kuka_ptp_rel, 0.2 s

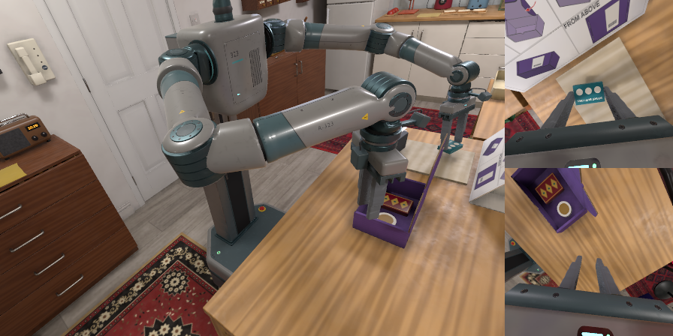R joints 82 40 -76 91 84 -98 5, 662 -239 1033, 0 0 -100, 71 -70 0, 35. L joints 80 42 -96 63 89 -67 -3, 757 416 869, 13 -6 -99, -40 -92 0, 73. Torso joints 765. Base. Camera 780 -709 1488, -57 58 -58, 77 62 -13

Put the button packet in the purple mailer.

R: PTP_REL {A1 0.03, A2 0.03, A3 0.02, A4 0.05, A5 0.03, A6 -0.03, A7 0.02}
L: PTP_REL {A1 2.39, A2 1.03, A3 -1.53, A4 5.03, A5 -0.65, A6 -0.71, A7 5.21}
L: GRIP(62.8)
